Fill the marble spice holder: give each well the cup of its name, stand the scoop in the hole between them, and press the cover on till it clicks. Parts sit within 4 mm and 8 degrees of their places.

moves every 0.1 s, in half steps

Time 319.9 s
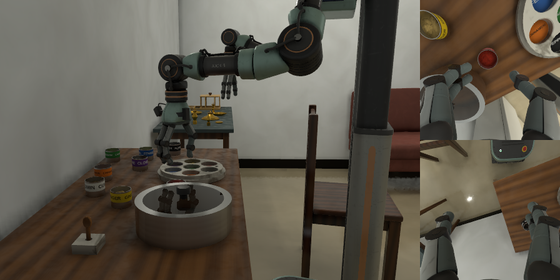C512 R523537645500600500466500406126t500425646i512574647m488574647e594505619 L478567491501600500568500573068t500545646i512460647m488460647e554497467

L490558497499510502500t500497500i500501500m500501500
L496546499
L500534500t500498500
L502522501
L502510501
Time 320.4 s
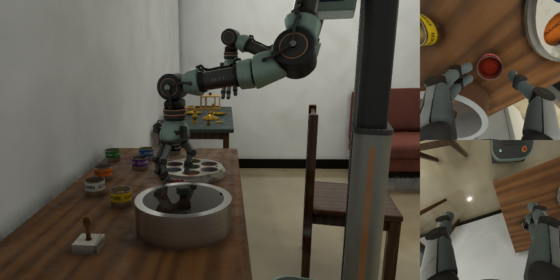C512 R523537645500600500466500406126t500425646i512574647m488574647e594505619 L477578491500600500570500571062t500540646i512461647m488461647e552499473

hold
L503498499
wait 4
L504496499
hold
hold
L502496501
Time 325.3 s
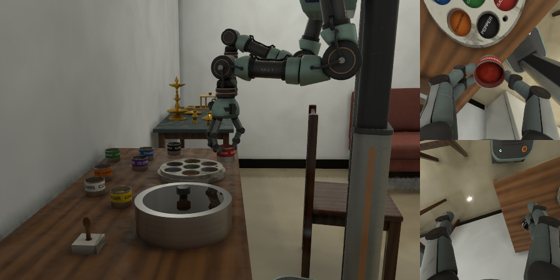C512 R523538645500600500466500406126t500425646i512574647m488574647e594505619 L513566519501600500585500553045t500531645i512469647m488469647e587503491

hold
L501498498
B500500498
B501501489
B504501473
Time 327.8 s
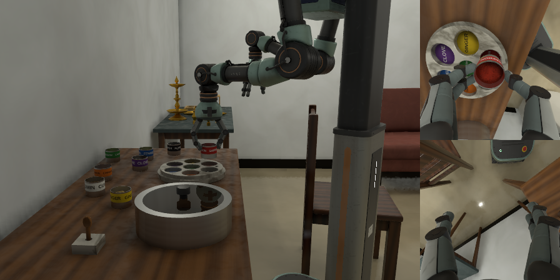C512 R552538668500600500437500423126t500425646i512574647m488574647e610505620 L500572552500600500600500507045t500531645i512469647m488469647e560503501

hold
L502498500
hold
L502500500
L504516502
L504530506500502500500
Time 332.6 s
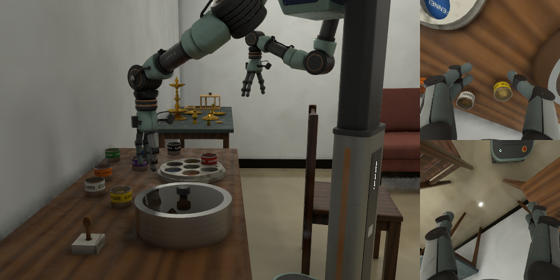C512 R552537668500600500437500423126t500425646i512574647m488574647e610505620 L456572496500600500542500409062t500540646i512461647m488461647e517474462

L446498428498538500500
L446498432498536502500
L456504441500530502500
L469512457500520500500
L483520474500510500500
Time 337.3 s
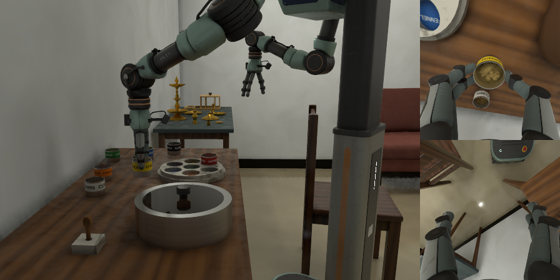C512 R552538668500600500437500423126t500425646i512574647m488574647e610505620 L454571501500600500515500401045t500531645i512469646m488469647e516477465

L555488602
L557488602500498500500
L557490602
L557490604
L555488604
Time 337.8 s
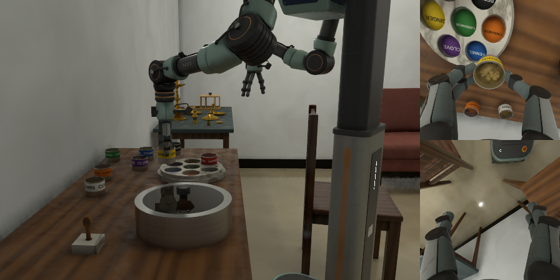C512 R552537668500600500437500423126t500425646i512574647m488574647e610505620 L468568528499600500516500401045t500531645i512469646m488469647e527492477

L555490602502498498500
L555490602
L555490602
L549494589
L538502567
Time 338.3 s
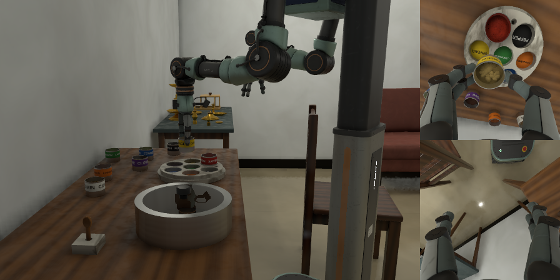C512 R552538668500600500437500423126t500425646i512574647m488574647e610505620 L482567554500600501517501401045t500531645i512469646m488469647e542504502

L527512543
L515520524
L506522510
L502516502
L504510500
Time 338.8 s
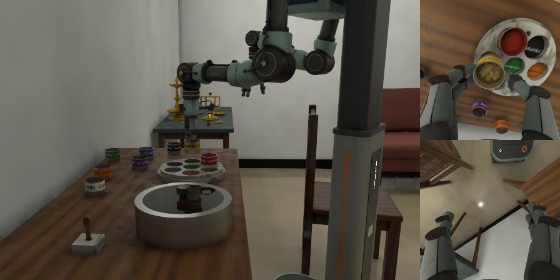C512 R552538668500600500437500423126t500425646i512574647m488574647e610505620 L485571561500600501517501401045t500531645i512469646m488469647e546506510

hold
hold
hold
L500498498
hold
hold
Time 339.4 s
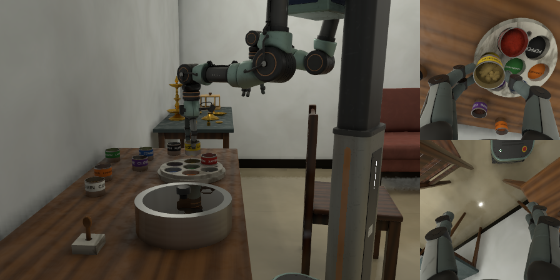C512 R552538668500600500437500423126t500425646i512574647m488574647e610505620 L485572561500600501517501401045t500531645i512469646m488469647e546506510

L500500498
hold
hold
hold
L500518498500500502500
L498536496500502504500
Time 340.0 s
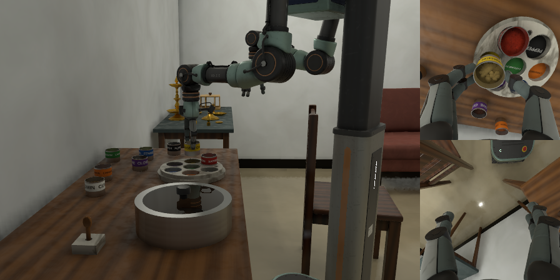C512 R552537668500600500437500423126t500425646i512574647m488574647e610505620 L485573561500600501517501401045t500531645i512469646m488469647e546506510

L500536496500512504500
L500522498500522502500
L502516500500522500500
L502514500500516500500
L502512498
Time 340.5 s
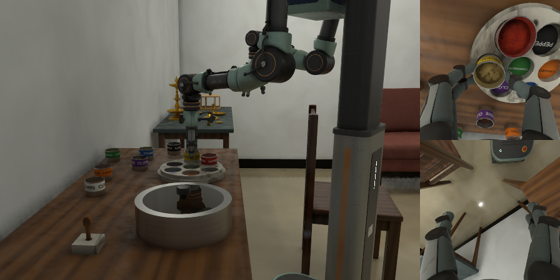C512 R552538668500600500437500423126t500425646i512574647m488574647e610505620 L485581561499600501502501400045t500531645i512469646m488469647e546506511

L500508498
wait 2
L502498500t500488498i500510498m500510498
Lt500496499i500503499m500503499
L502496500500502500500t500501500i500499500m500499500
Lt500502500i500498500m500498500
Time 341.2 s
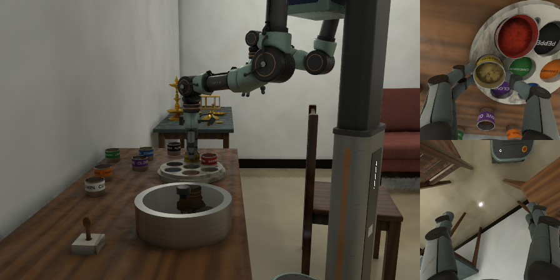C512 R552538668500600500437500423126t500425646i512574647m488574647e610505620 L485582561499600501501501400047t500532645i512468646m488469647e546506511

L502498498t500503500i500497500m500497500
L502496498t500504500i500496500m500496500
L502486498t500506500i500493500m500493500
L500474498i500495500
L496462498i500497500m500496500
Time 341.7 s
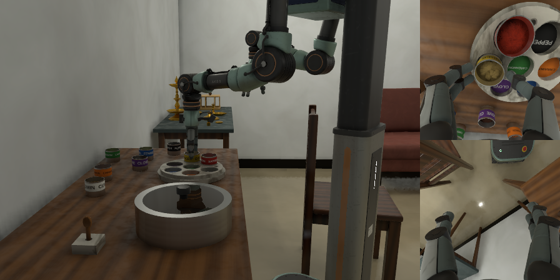C512 R552538668500600500437500423126t500425646i512574647m488574647e610505620 L485579561499600501501501400059t500538645i512462647m488462647e546506511

L492456494
L474462489
L453474481
L433490472
L421498466498500498500
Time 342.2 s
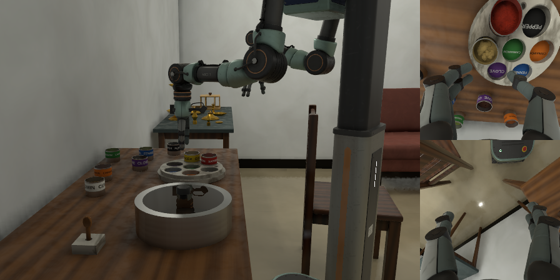C512 R552538668500600500437500423126t500425646i512574647m488574647e610505620 L475571557499600501501501400061t500540645i512461646m488461647e537505507

L419500466
L429500472
L443500478
L459500483
L474498487
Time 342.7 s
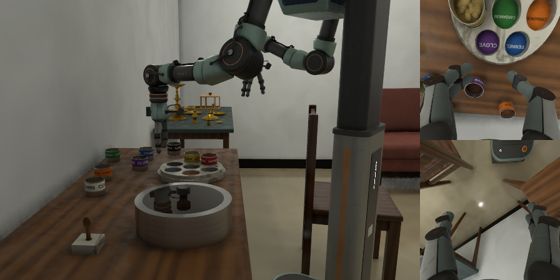C512 R552537668500600500437500423126t500425646i512574647m488574647e610505620 L458572550500600500501500400062t500540645i512461646m488461647e522501505

L486498490
L494498496
hold
hold
hold
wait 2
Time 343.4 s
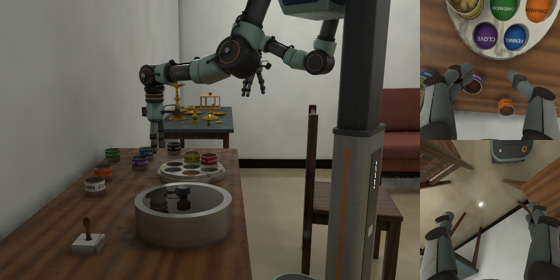C512 R552538668500600500437500423126t500425646i512574647m488574647e610505620 L456572549500600500501500400062t500540645i512461646m488461647e521500505

L504498500
L506498502
hold
hold
L502498498
B501501500
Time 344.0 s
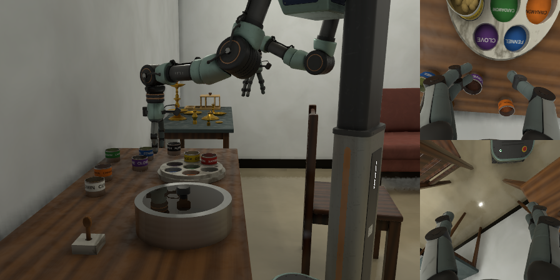C512 R552537668500600500437500423126t500425646i512574647m488574647e610505620 L456572549500600500501500400062t500540645i512461646m488461647e521501505

B504509501
B511522501
B518536502
B523544502
B524546503
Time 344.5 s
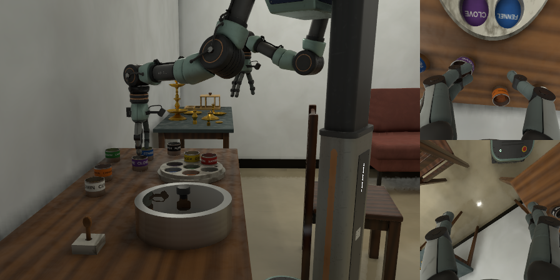C512 R536538661500600500437500422126t500425646i512574647m488574647e597505615 L441572542499600500501500400062t500540645i512461646m488461647e508501499

B521540502
B513526502
B505510501
hold
hold
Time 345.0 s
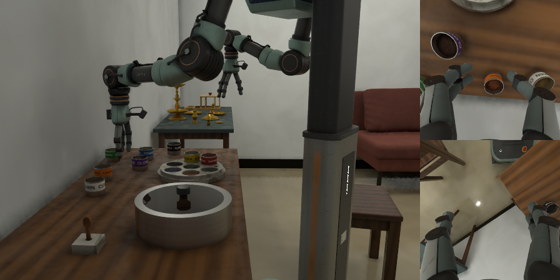C512 R526537656500600500438500422126t500425646i512574647m488574647e585505610 L431572537500600500502500400062t500540645i512461646m488461647e497501492

hold
hold
hold
hold
hold
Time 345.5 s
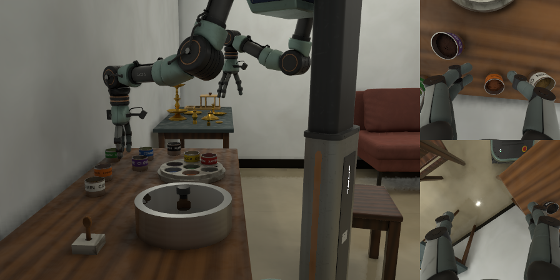C512 R525538656501600500438500422126t500425646i512574647m488574647e584505609 L430573537500600500502500400062t500540645i512461646m488461647e496501493

hold
hold
L502498500
L486500496
L472498493
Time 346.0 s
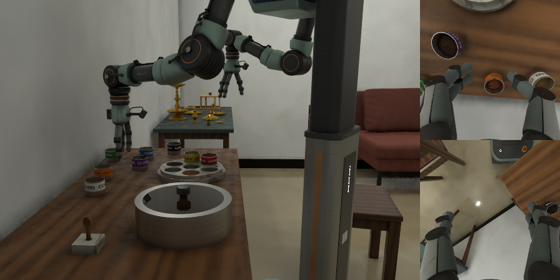C512 R526538656500600500438500422126t500425646i512574647m488574647e584505609 L429572536500600500502500400062t500540645i512461646m488461647e496500493

L452498487
L442500483
L444504483
L458512487500502500500
L474518492
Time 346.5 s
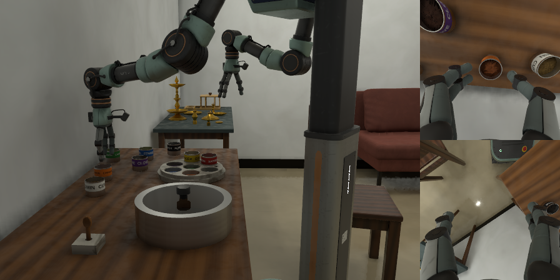C512 R525537656500600500438500422126t500425646i512574647m488574647e584505609 L416574533500600500501500400062t500540645i512461646m488461647e485496497

L488520496
L498518498
L502510498
L502504500
hold
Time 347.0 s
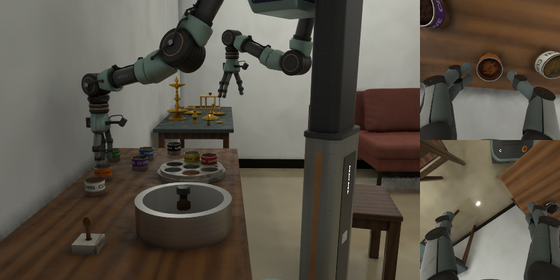C512 R526537656500600500438500422126t500425646i512574647m488574647e584505609 L415578533500600500501500400062t500540645i512461646m488461647e484496499

hold
hold
L500516500
L498534500502500500500
L500534500
L500522500
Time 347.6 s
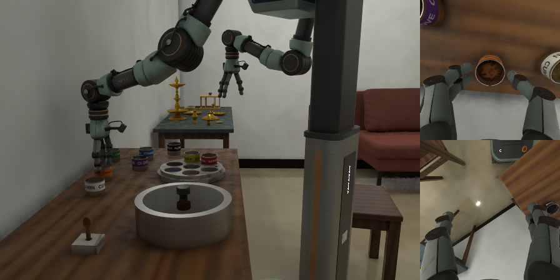C512 R525537656500600500438500422126t500425646i512574647m488574647e584505609 L414584533500600501501501400062t500540645i512461646m488461647e482495502

L502510498
hold
hold
hold
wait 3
L500496500
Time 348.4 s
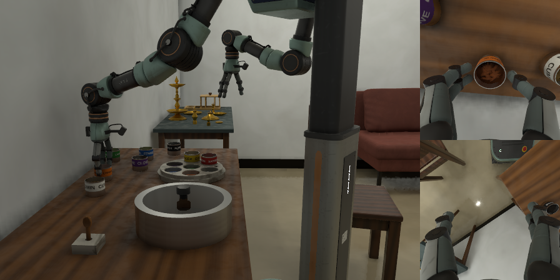C512 R525538656500600500438500422126t500425646i512574647m488574647e584505609 L414585533500600501501501400062t500540645i512461646m488461647e482495503

hold
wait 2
Lt500495500i500505500m500505500
hold
Lt500495500i500505500m500505500
Lt500495500i500505500m500505500
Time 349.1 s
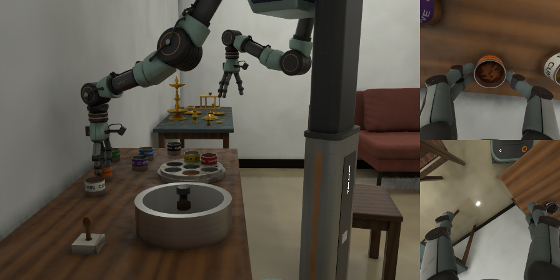C512 R525537656500600500438500422126t500425646i512574647m488574647e584505609 L414585533500600501501501400053t500535645i512465647m488465647e481495503

Lt500495500i500505500m500505500
Lt500495500i500505500m500505500
L502498500t500501500i500499500m500505500
Lt500499500i500501500m500501500
Lt500493498i500505499m500505499
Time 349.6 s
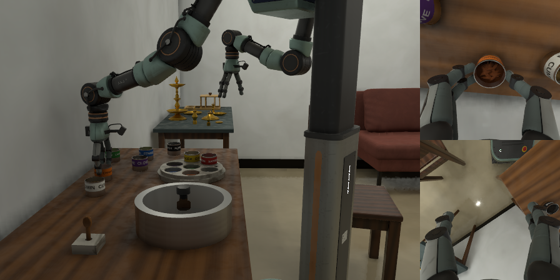C512 R525537656500600500438500422126t500425646i512574647m488574647e584505609 L414585533500600501501501400047t500533645i512468647m488470647e481495503

Lt500485497i500510498m500508498
Lt500482495i500512497m500511497
Lt500484496m500511497
L502492500t500484496i500513497m500512497
L502482500
L510466498
L524452496
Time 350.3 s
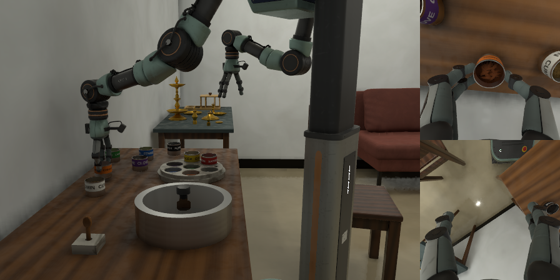C512 R525538656500600500438500422126t500425646i512574647m488574647e584505609 L414582533500600501501501400045t500531645i512468646m488470646e483496501

L544448495
L566454495
L584464492
L594474492
L598484492
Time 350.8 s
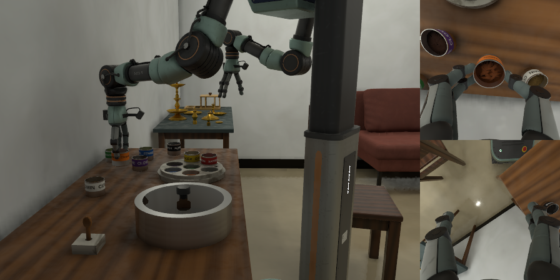C512 R526537656500600500438500422126t500425646i512574647m488574647e584505609 L431572531500600501501501400045t500531645i512468646m488470646e497499486

L604488492
L604490494
L604490492
L606490492
L606488492498498500500
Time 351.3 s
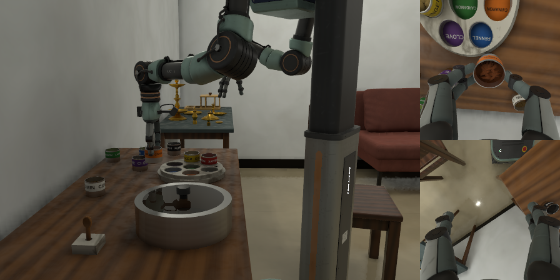C512 R525538656500600500438500422126t500425646i512574647m488574647e584505609 L458569529500600501501501400045t500531645i512468646m488470646e517500476

L604488492
L602490492500500500500
L586496492
L566504493
L540514495
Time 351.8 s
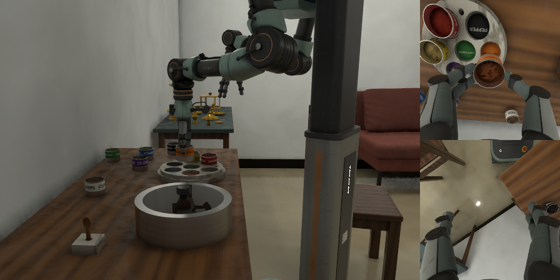C512 R526537656500600500438500422126t500425646i512574647m488574647e584505609 L482568527499600500501500400045t500531645i512468646m488470646e539497473

L524522498
L512522498
L504516500
L502508500
hold
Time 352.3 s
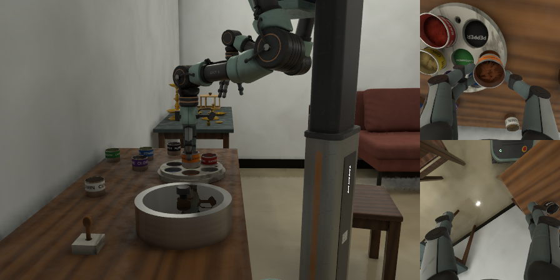C512 R525538656500600500438500422126t500425646i512574647m488574647e584505610 L485573527500600500501500400045t500531645i512468646m488470646e543497475

hold
L502516500
L502532500500502500500
L502532500500512500500
L502520500500522500500
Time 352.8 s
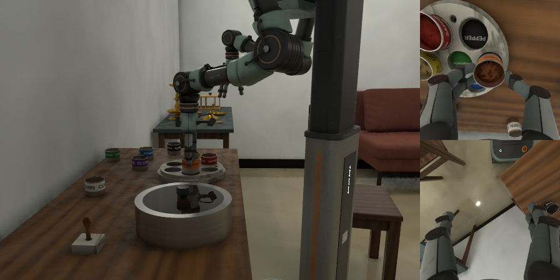C512 R526538656500600500438500422126t500425646i512574647m488574647e584505609 L485578527500600500498500400045t500531645i512468646m488470646e543498477

L502514500500522500500
L502514500502516500500
L502512498
L502508498500504500500
L502504500
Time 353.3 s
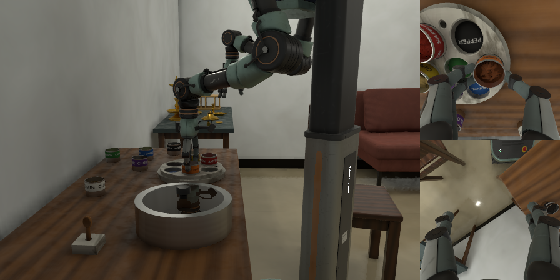C512 R526538656500600500438500422126t500425646i512574647m488574647e584505609 L485581527500600501486501401045t500531645i512468646m488470646e542498478

hold
hold
R506510502t500504500i500496500m500496500 L502498498t500488497i500510498m500509498
R512526506t500512500i500488500m500488500 Lt500496499i500503499m500503499
R522550514 Lt500501500i500499500m500499500
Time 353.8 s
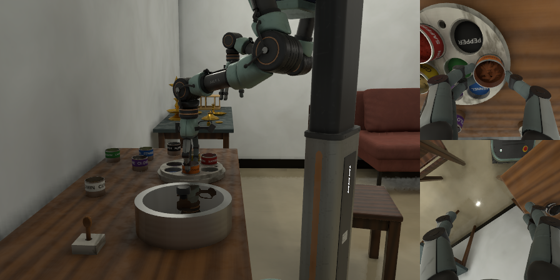C512 R527541657500600500438500422117t500432646i512566647m488566647e586505610 L485582527500600501485501401046t500532645i512468646m488470646e542498478

R532568519t500510499i500489499m500489499 Lt500502500i500498500m500498500
R538582523t500507499i500490499m500490499 Lt500503500i500497500m500497500
R538588525t500506500i500489500m500489500 L502496500t500504500i500496500m500496500
R536582523t500506500i500488500m500488500 L502484500t500507500i500494500m500493500
R532572519t500506500i500487500m500487500 L502468498t500505500i500496500
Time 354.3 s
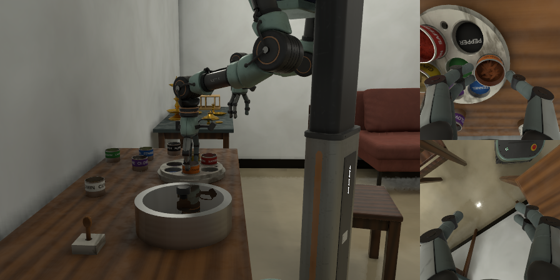C512 R536563664500600500438500422089t500443646i512550647m488550647e597505614 L485579527500600501485501401057t500538645i512463646m488464646e542498478

R526556514t500507500i500488500m500488500 L500446498
R520542510t500508500i500495500m500495500 L500432498
R514530508t500509500i500495500m500495500 L502432498
R508518506t500509500 L502444498
R504506502t500501500i500499500m500499500 L502462500
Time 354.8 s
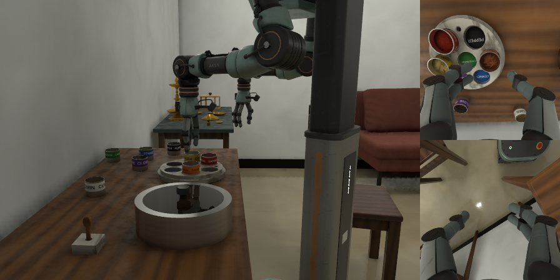C512 R540572666500600500438500422068t500455646i512540646m488540646e600505616 L485564527500600501485501401061t500540645i512461646m488462646e543496473

Rt500506500i500492500m500492500 L500476500
Rt500503500i500499500m500499500
R500498498t500505500 L500496498
hold
hold
hold
